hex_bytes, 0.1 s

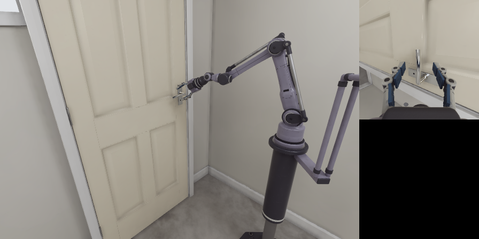R -2 334 1231, -69 52 50, -35 -85 39, 68. Camera 1382, -1 39 92, 100 3 0

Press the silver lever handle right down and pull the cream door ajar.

81A7F98B58008008008C1
